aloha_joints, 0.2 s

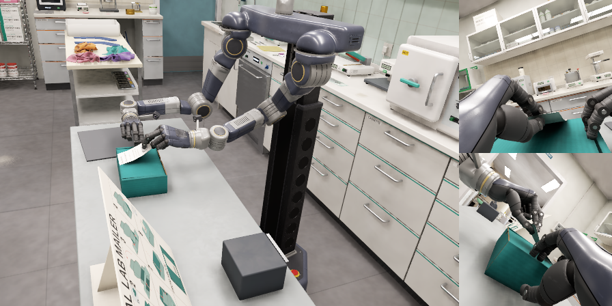R joints 33 28 -25 62 97 -83 -93, 534 -119 911, 24 70 -67, 19 64 74, 45, tips 15 17 125, 24 76 126, 6 78 125, -10 40 66, -21 39 59. L joints -97 43 108 95 71 -28 -92, 545 -18 969, 73 -43 -53, -63 -12 -77, 0, tips 15 -40 124, 24 -49 125, 5 -54 124, -10 -43 56, -22 -42 51. Torso joints 609. Base. Camera 982 1011 1519, -54 -71 -46, -82 57 7
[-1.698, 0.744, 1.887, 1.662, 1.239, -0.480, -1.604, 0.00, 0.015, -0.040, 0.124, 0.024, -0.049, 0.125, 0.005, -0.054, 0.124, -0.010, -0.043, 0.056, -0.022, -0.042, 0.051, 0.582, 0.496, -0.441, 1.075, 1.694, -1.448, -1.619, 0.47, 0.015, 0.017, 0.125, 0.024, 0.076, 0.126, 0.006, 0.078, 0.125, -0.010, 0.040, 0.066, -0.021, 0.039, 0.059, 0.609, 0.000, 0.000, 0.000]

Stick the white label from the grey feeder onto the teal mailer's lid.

[-1.699, 0.757, 1.907, 1.654, 1.170, -0.477, -1.555, 0.00, 0.019, -0.057, 0.117, 0.021, -0.042, 0.123, 0.005, -0.049, 0.121, -0.010, -0.043, 0.056, -0.022, -0.042, 0.051, 0.582, 0.495, -0.449, 1.055, 1.663, -1.442, -1.618, 0.31, 0.015, 0.017, 0.125, 0.024, 0.071, 0.125, 0.005, 0.050, 0.116, -0.010, 0.040, 0.066, -0.021, 0.039, 0.059, 0.609, 0.000, 0.000, 0.000]
